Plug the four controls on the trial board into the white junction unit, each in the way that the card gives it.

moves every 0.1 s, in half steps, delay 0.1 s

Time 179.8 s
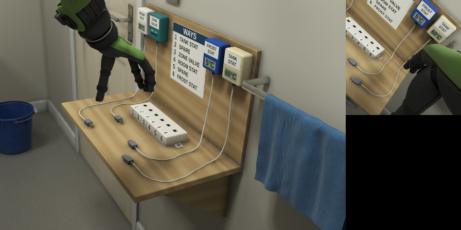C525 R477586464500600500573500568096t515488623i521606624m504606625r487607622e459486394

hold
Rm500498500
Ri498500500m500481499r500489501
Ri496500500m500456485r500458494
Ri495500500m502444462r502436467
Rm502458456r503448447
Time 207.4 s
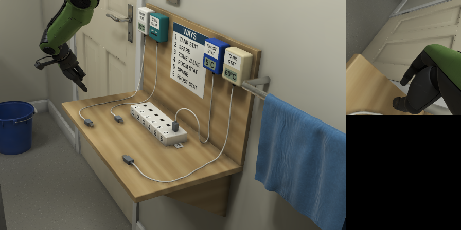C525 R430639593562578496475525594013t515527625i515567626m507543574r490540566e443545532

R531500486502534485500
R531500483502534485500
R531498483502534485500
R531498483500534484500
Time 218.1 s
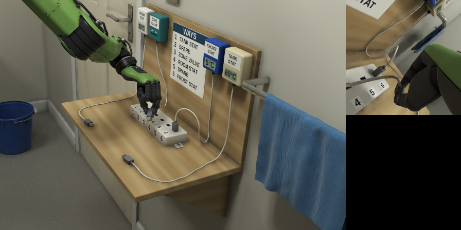C525 R491628532517591463579465450004t515533624i515561625m506545563r490543556e450565495

B500500504
B500500514
B500500522
B500500520
hold
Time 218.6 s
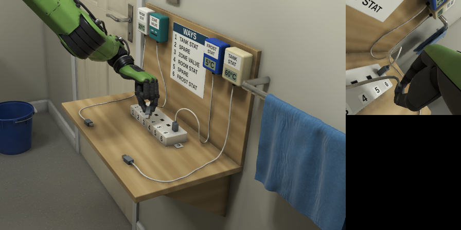C525 R488628538519591464581465453004t515533624i515561625m506545563r490543556e449565499

hold
hold
R501498505508504495500 B500500500
R501494514515508490500
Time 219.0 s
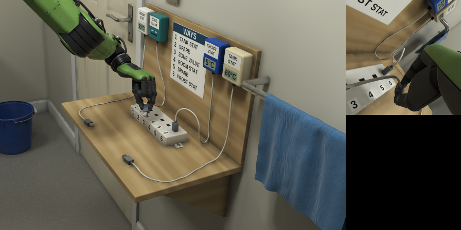C525 R488628539519591465581465453004t515533624i515561625m506545563r490543556e448565500

R502492520522510487500
R504492521525510485500
R505494519528510484500
R506494517528512484500
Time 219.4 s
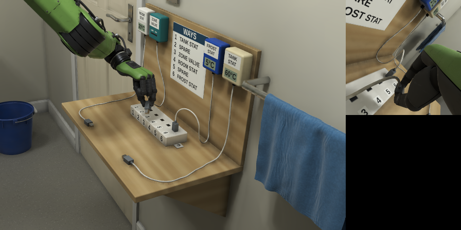C525 R488627544527594478574465442004t515533624i515561625m506545563r490543556e449565500

R506496517528512484500
R505498519530512485500
R504498516529512487500
R505498515529512487500
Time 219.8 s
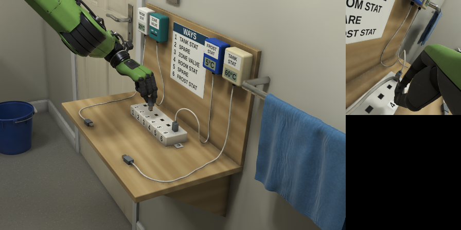C525 R490626548537593496564472428004t515533624i515561625m506545563r490543556e449564499

R505500515529512487500
R505500515530512488500
R506500513530512488500
R506502513529512490500
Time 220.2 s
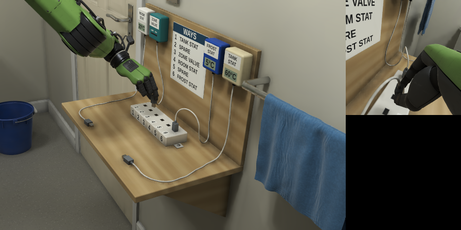C525 R492626552546588513554483418004t515533624i515561625m506545563r490543556e450564499

R506508510525510494500
R503514506518508497500
R502520504512504500500
R502524501505500503500
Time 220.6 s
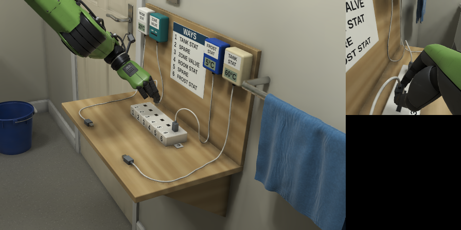C525 R493628555551583523548495412004t515533624i515561625m506545563r490543556e449565498

R501524498500500504500
R500518500500500504500
R500510500
hold
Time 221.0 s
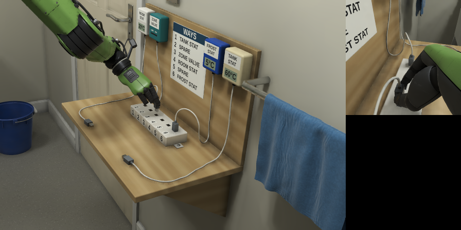C525 R494632555549584524548497412004t515533624i515561625m506545563r490543556e447566499

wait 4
R499500502
hold
hold
hold
R500506500502500501500
R500510500
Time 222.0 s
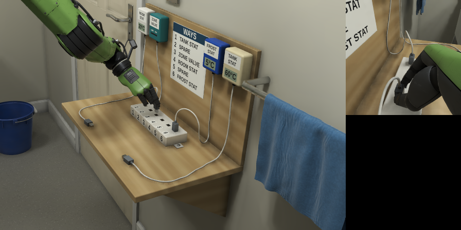C525 R494633555549584524548497412004t515533624i515561625m506545563r490543556e447566499

R498510499502500501500
R500506500502500501500
R500506500
R500506500502500501500
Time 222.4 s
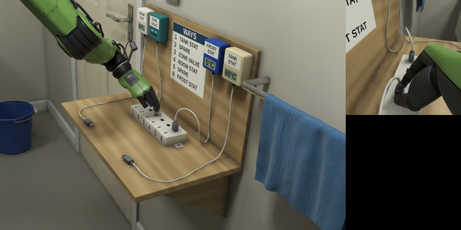C525 R494635555548584525548499412004t515533624i515561625m506545563r490543556e447567499

R500508500
R500508500
hold
hold
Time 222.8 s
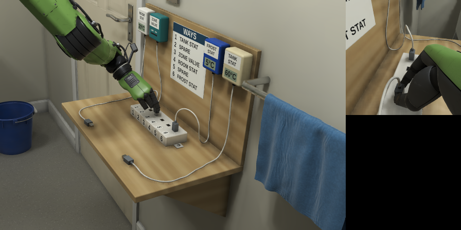C525 R493636555548584526548500412004t515533624i516561625m506545563r490543556e446567499

hold
Rt503524491i504478491m500500501
R502504501t505536483i507467483r500500501
R502508501499500502500t505537481i507465481
R500510500t505537481r500500499
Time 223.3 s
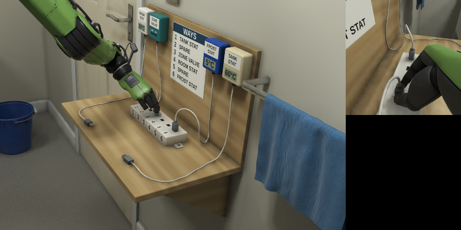C525 R494636555548584526548500412003t515534624i516560625m506544563r490543556e446567500

R500512500501500503500m500501500r500500499
R502512501i507464480
R500514500501500503500
R500518500
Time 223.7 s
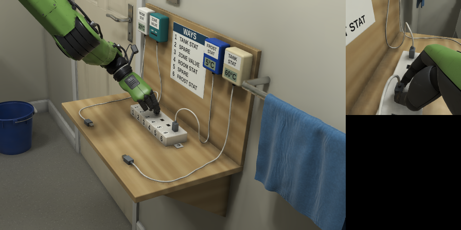C525 R494637555547584526548501412003t516535624i516561625m506545563r490543556e446567500

R502520501
R502520501501500503500
R502518501501500503500
R502520501
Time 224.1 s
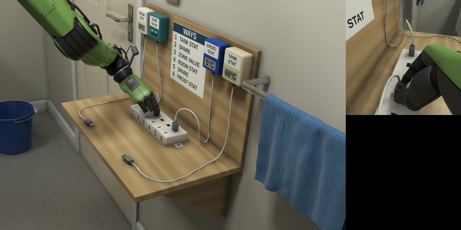C525 R493639555546585526548501412003t516535624i516561625m506545563r490543556e445568501

hold
hold
R503512499t503533483i506466482m500500499
R501506498t502529487i505469486
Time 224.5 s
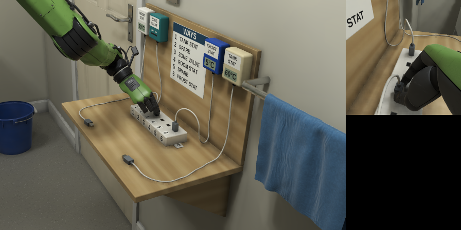C525 R493639555546585527548502412003t517535624i516561625m506545563r490543556e445568501

R501502498498500499500t502526489i505472488
R501498498t502524490i504475489
R501496498t502523491i504476490
Rt502522492i504477491
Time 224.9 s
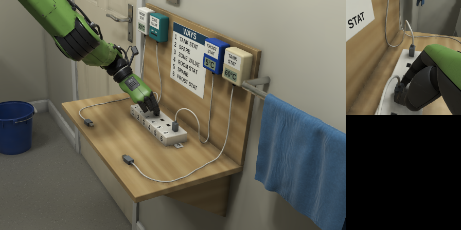C525 R494638555547585526548501412004t516534624i515561625m506545562r490543556e445568500

R499496497t502521492i503478491
Ri503479491
Rt503521492i504479492
Ri504480492
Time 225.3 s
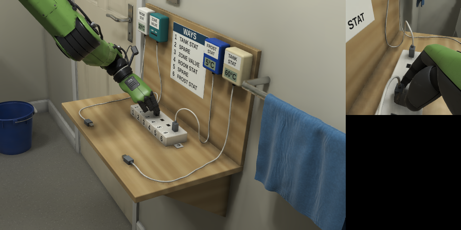C525 R494638555547585526548501412004t515534624i516561625m506545562r490543556e446567500

Rt503520493
R498498499
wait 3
Rt502516495i501485495
Rt500505499i500495499
Rt500499500i500501500
Rt500498500i501502500
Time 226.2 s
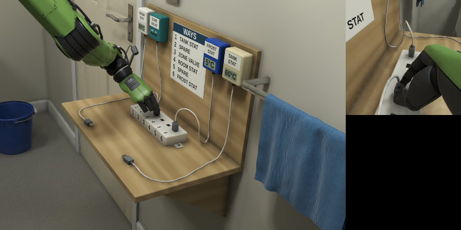C525 R494638554547584526548501412006t516532625i516562626m506545562r490543556e445567500

Rt500497500i500503500
Rt500496500i500504500
R500500500t500495500i499504500m500499505r500498504
Rm500498507r500499505
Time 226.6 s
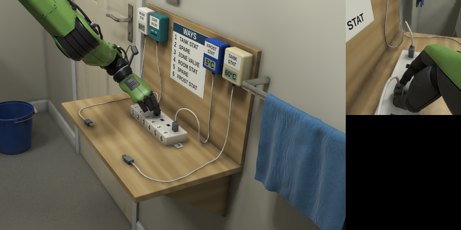C525 R494638554547584526548501412012t516528625i517566626m506545563r490543556e446567500

Ri499501500m500499508r500499506
Rm500498505r500499506
R498498499m500499504
R497490498501500498500t499500500m500500502r500499504
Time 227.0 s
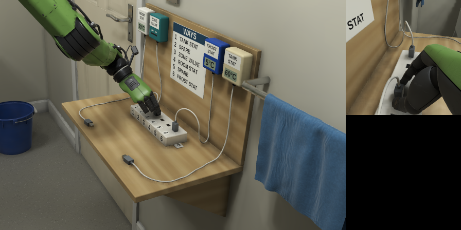C525 R493638554547584526548501412014t516526625i516567626m506542571r490541564e446567500

R493482496500500496500m500500502
R490474494500500496500m500501502
R488466493501500494500
R482464487499498495500
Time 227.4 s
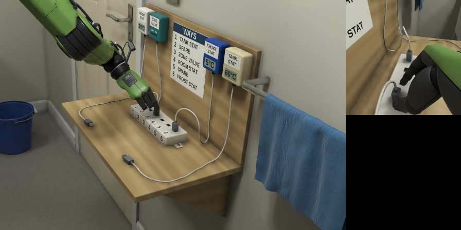C525 R492632553550582527548500412014t515526625i516567626m506543573r490540566e448566497

R476468481490494497500
R474488473480490502500
R475510467473486510500
R477516463468484511500
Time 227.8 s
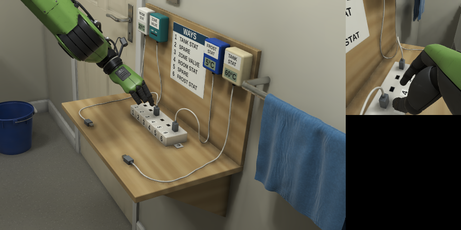C525 R486630548546586520554490417014t515526625i516567626m506543574r490540566e449565492

R483512462467484513500
R485510463468484511500
R486510461467486513500
R489510463467486513500
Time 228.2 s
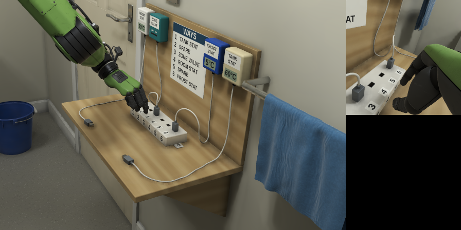C525 R482633538537593502565476428014t515526625i516567626m506543574r490540566e448566489

R492508463467486513500
R492508463469484514500
R492506463469484514500
R492506463469486514500
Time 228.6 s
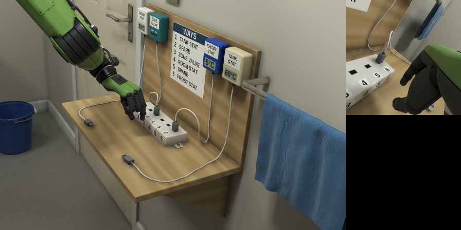C525 R480634530528594483576467444014t515526625i516567626m506543574r490540566e448566486

R493506461469486514500
R493506461469486514500
R495504462469486517500
R496504460469486517500
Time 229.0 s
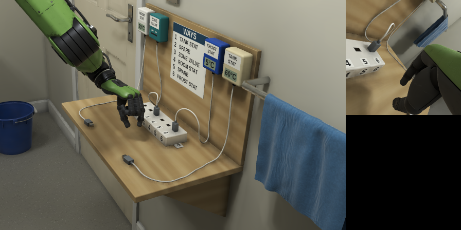C525 R479635520520591463585465460014t515526625i516567626m506543574r490540566e448565483

R496504460469486517500
R494504459469488517500
R494502459469488517500
R495502458469488517500
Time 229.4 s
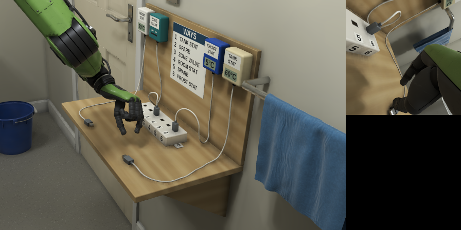C525 R477636511514582444592469477014t515526625i516567626m506543574r490540566e447565480

R495504458470488519500
R496506456470488519500
R496506456472488520500
R492506454472488520500
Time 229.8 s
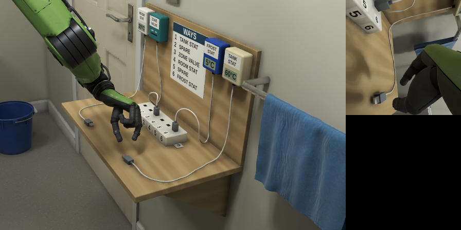C525 R476636500509569428598479492014t515526625i516567626m506543574r490540566e447565476

R491506453471490522500
R489504456472494520500
R487500460474496517500
R488496470478498513500
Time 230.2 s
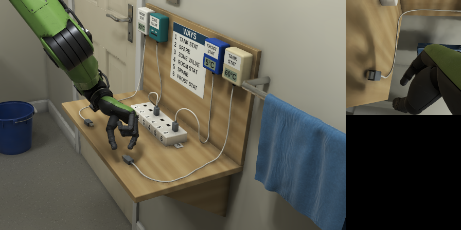C525 R474636490504553416600493501014t515526625i516567626m506543574r490540566e446565473

R489494479483500509500
R493496489
R498498496497500501500
hold
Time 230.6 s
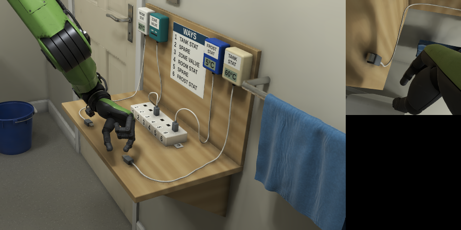C525 R472635487502547412600498501014t515526625i516567626m506543574r490540566e445565472

hold
B500500503
B500500511
B500500524
R499500502 B500500536
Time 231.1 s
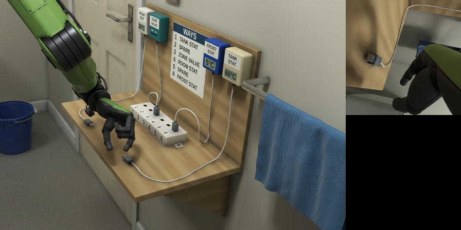C525 R472635489504547412600497503014t515526625i516567626m506543574r490540566e445565476

R498500503 B500500547
B500500556
R499498502 B500500564
B500500570
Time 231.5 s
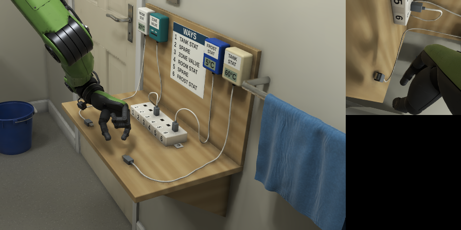C525 R467635507517547413598498518014t515526625i516567626m506543574r490540566e442565491

B500500575
B500500577
B500500577
B500500576
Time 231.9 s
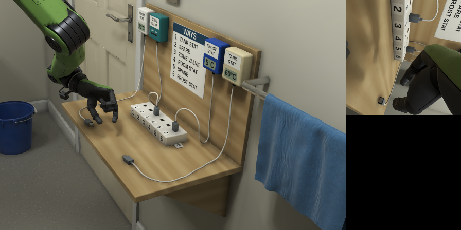C525 R455635532536547419592497540014t515526625i516567626m506543574r490540566e435565511

B500500572
B500500566
B500500559
B500500550
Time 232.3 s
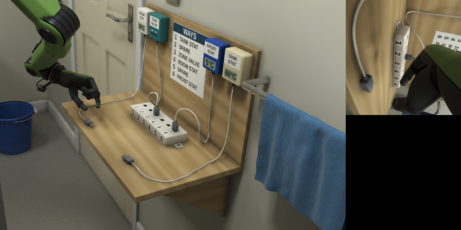C525 R440635553552547429581497558014t515526625i516567626m506543574r490540566e425565527

B500500540
B500500528
R501500498 B500500516
R502502497
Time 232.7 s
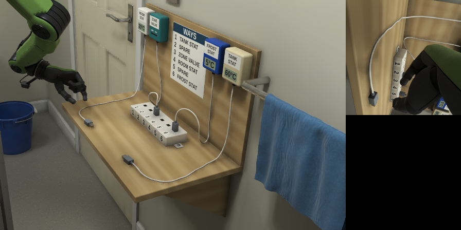C525 R430635562560547435574497567014t515526625i516567626m506543574r490540566e419565533

hold
hold
hold
hold
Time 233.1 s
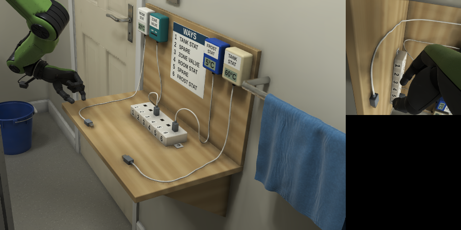C525 R430635562560547435574497567014t515526625i516567626m506543574r490540566e419565533

R517514482495506497500
R534530467491510495500
R537536461493510496500
R530534464497506498500
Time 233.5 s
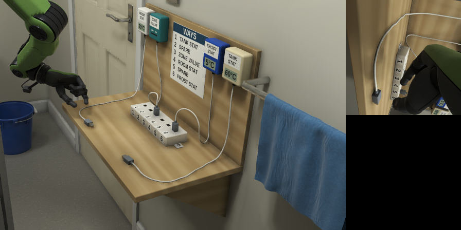C525 R434639557558542431577498564014t515526625i516567626m506543574r490540566e417567531

R521530473501504503500
R514528480504502505500
R509524489504500505500
R506518494502500504500
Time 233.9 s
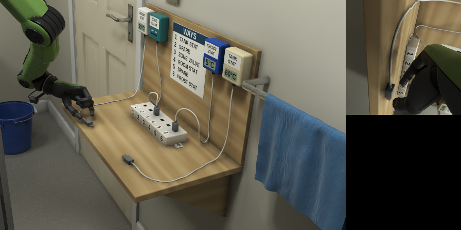C525 R439646551555544429579499561014t515526625i516567626m506543574r490540566e417569528

R502514497502500504500
R501512498
R500506500502500501500
hold
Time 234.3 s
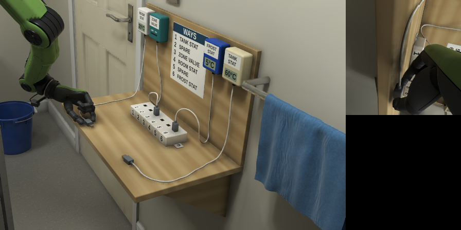C525 R439649551554546430579500561014t515526625i516567626m506543574r490540566e416569528

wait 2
Rt500506500i499493500
hold
Rt500506500i500493500
Rt500505500i501492500
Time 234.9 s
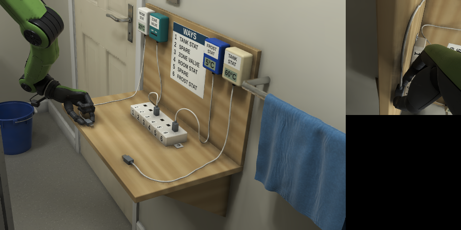C525 R439649551554546430579500561007t515530625i515562626m506543574r490540566e416569528

Rt501503499i501494498
Rt501508497i502490496m500500498r500500498
Rt502514495i503486494m500500497r500500497
Rt501516495i502486495
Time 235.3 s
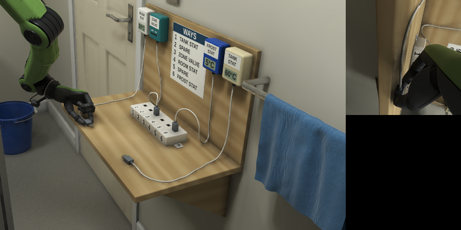C525 R439649551554546430579500561006t515531624i516559626m506543573r490540565e416569528

R498496499m500500497r500500497
R498488499499500497500m500500497r500500497
R500478500498498496500m500500497
R500470500494498494500m500500497r500500497
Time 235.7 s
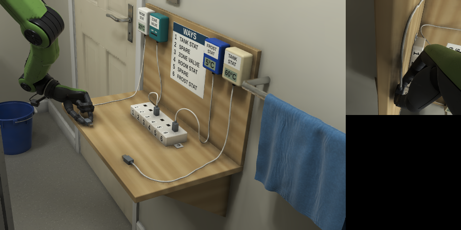C525 R439647551555545430579499561005t515531624i516559626m506544569r490540561e417568527

R496468507500498493500
R489468519509500493500t502515495m500500497r500501497
R480474534518502497500
R470484550528502500500m500500497r500501498
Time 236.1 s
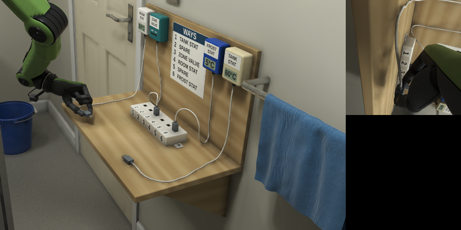C525 R438641554558545432578494562005t515532624i516559626m507544566r490541558e419566529

R466488557534504501500
R466488557536504503500
R466488557537504504500t502514496m500501498r500501499
R465490556536506505500
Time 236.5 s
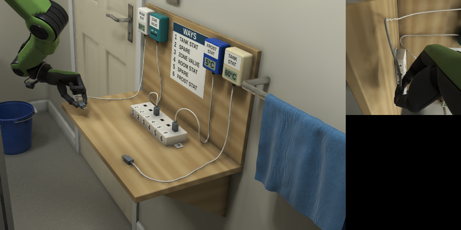C525 R430639566555562444580480557005t515532624i516559626m507544564r490542557e418566535

R464490553536506505500
R465488551536506505500
R466488550535508507500
R464486549535508507500
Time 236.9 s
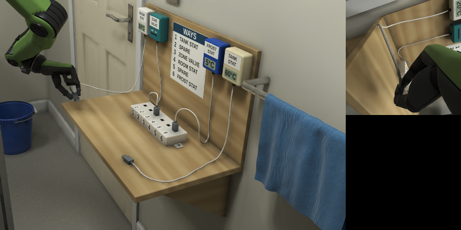C525 R422637579550577461584469545005t515532624i516559626m507545562r490543556e416565539

R464484549534508506500
R465484547533510508500
R467484548534510509500
R468482546534510509500
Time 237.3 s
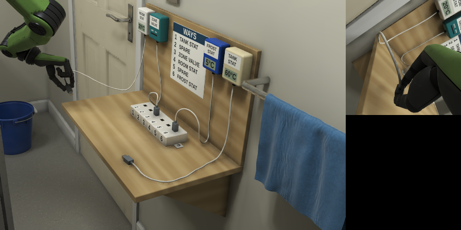C525 R414634590543588479588464531005t515532624i516559626m507545562r490543556e413565544

R470482543533510508500
R472482539530510508500
R478486533525508508500
R482488527520506505500
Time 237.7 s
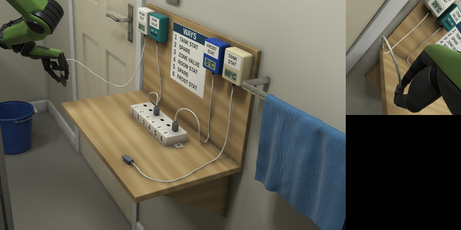C525 R408631600537593497592464515005t515532624i516559626m507545562r490543556e411565547

R490492517514504504500
hold
hold
hold
